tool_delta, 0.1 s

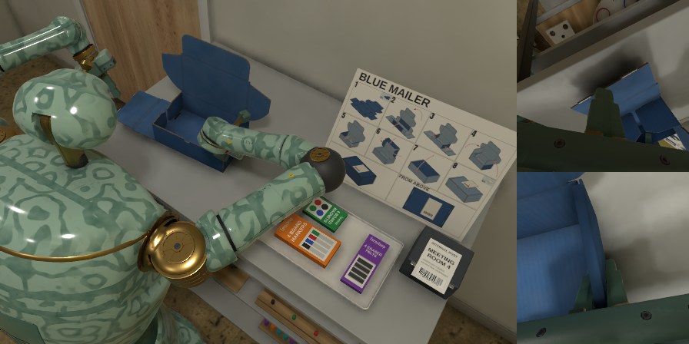R -52 893 761, 16 85 51, 89 10 -45, 9. L -420 848 945, 46 86 -21, 87 -37 33, 0. Base. Camera 1701, 2 80 61, 100 -2 0

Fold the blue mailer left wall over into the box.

R500500502501500501497 L512487530500499497500 B500500500
